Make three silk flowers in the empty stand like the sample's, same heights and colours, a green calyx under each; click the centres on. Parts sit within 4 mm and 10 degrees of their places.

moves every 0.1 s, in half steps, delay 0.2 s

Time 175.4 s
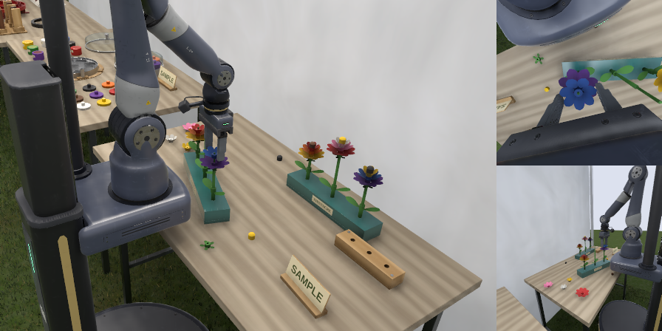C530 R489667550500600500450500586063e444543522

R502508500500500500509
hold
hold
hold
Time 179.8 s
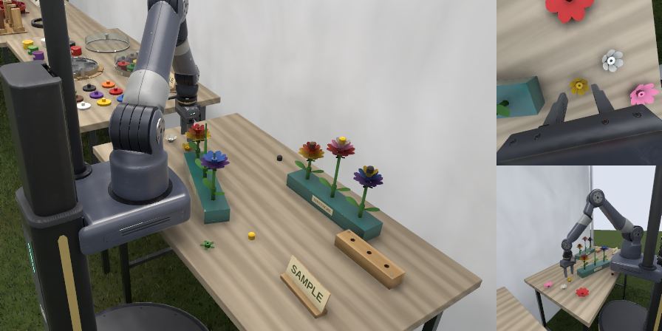C530 R461703641500600500455500589048e452576590

R502536500500506500500
R502528500500506500500
R502520498
R502514498500502500500
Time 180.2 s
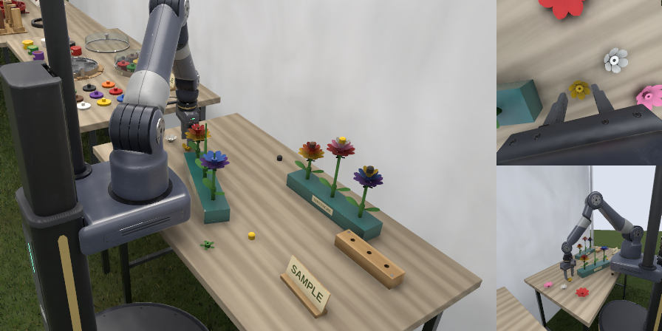C530 R461709641500600500458500591048e453581594

R502506500
R500502500
hold
R498500498500500500497
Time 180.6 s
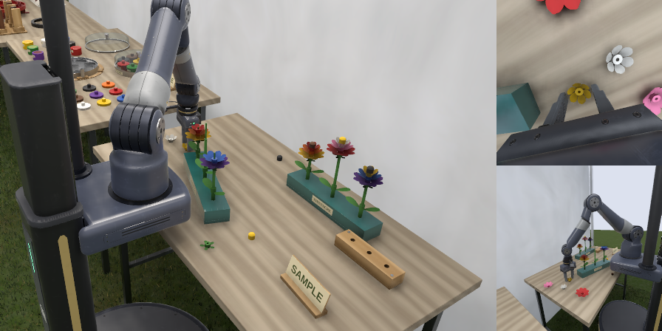C530 R462712641500600500460500591048e453582595

hold
R501498496500500500497
hold
R500498498502500500497
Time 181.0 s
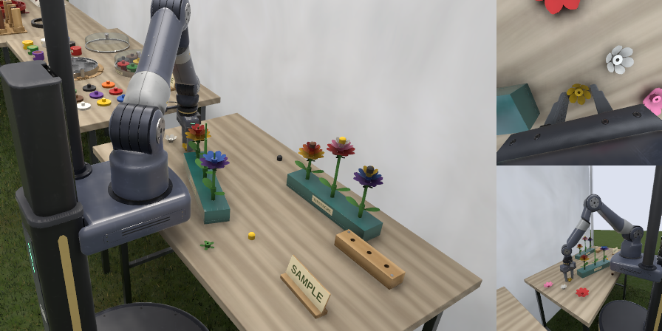C530 R461712641500600500460500591042e453582595

hold
R500500498500500500497
hold
hold
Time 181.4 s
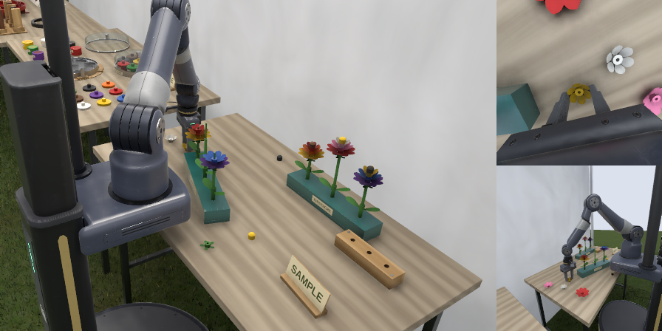C530 R461712641500600500460500591040e453582595

R500472498
R505442497500498500500
R515414492500496500500
R526402483500492500500
R540400471500490500500
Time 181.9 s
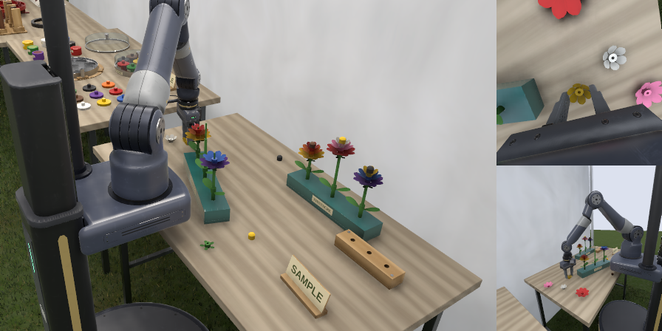C530 R463702641500600500458500591040e453575590

R550410460500490500500
R557420449500490500500
R561428438500488500500
R560440427500488500500
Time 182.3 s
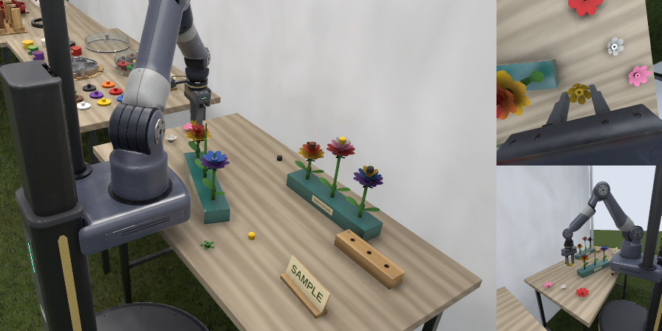C530 R473681632500600500451500587040e457562575

R559446421500488500500
R554454412498488498500
R549460406498488498500
R544466401498488500500
